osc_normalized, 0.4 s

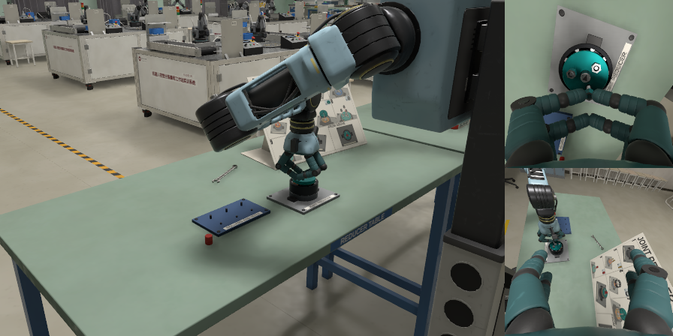R 418 -217 345, 30 76 -57, 95 -22 21, 112, tips 19 -66 131, 19 66 131, -19 66 131, -19 -66 131. L 336 59 65, 0 0 -100, -96 -27 0, 5, tips 19 11 108, 19 -10 108, -19 -5 108, -19 6 108. Base. Camera -345 885 525, 67 -64 -37, -70 -72 -1

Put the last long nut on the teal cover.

[0.000, 0.000, 0.000, 0.000, 0.000, 0.000, -1.00, 0.000, 0.000, 0.000, 0.000, 0.000, 0.000, 0.000, 0.000, 0.000, 0.000, 0.000, 0.000, 0.001, 0.000, -0.029, 0.000, 0.000, 0.000, 1.00, 0.000, 0.000, 0.000, 0.000, 0.000, 0.000, 0.000, 0.000, 0.000, 0.000, 0.000, 0.000, 0.000, 0.000, 0.000]
